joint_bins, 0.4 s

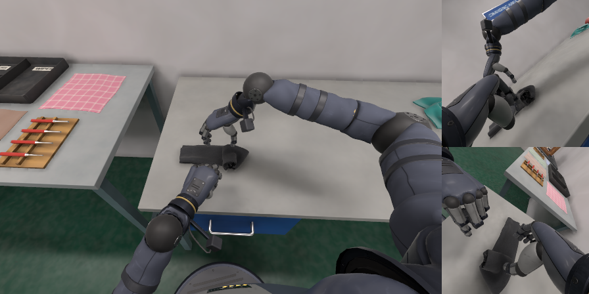R joints 67 43 -72 104 81 -64 -13, 506 -95 898, -3 -7 -100, 35 93 -7, 64, tips 15 7 124, 21 86 125, 4 86 125, -13 87 121, -28 89 109. L joints -10 10 -39 128 -1 -37 2, 398 -66 871, 49 -41 -77, -59 49 -64, 0, tips 21 -44 80, 18 -48 125, 6 -43 75, -10 -40 66, -22 -38 60. Torso joints 670. Base. Head -12 52. Camera 124 -16 1374, 60 -13 -79, -21 -98 0

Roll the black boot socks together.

93 169 147 150 145 184 103 170 128 128 128 128 128 128 128 128 128 128 128 128 128 128 128 128 128 128 128 128 128 128 0 128 128 128 128 128 128 128 128 128 128 128 128 128 128 128 128 128 128 128 128 128
